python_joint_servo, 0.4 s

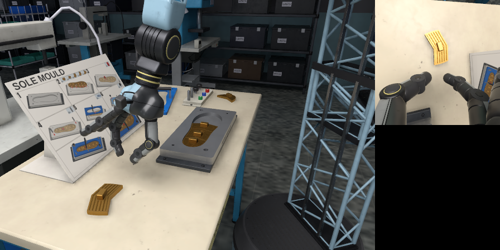R joints -22 81 -7 87 -24 -10 88, 764 204 101, 34 9 -94, 72 -67 20, 23, tips 0 -24 176, 30 121 160, 0 22 178, -30 125 157. Torso joints 976. Camera 773 834 454, -23 -88 -42, -97 26 0
arm.servo_j([-0.376, 1.417, -0.115, 1.526, -0.426, -0.175, 1.531])
arm.gripper.move(0.023)
arm.move_thumb(0.000, -0.024, 0.176)
arm.move_index(0.030, 0.121, 0.160)
arm.move_middle(0.000, 0.022, 0.178)
arm.move_ring(-0.030, 0.125, 0.157)
torso.move(0.976)

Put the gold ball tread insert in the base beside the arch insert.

arm.servo_j([-0.173, 1.511, 0.213, 1.203, -0.612, 0.349, 1.285])
arm.gripper.move(0.024)
arm.move_thumb(0.000, -0.025, 0.176)
arm.move_index(0.030, 0.125, 0.157)
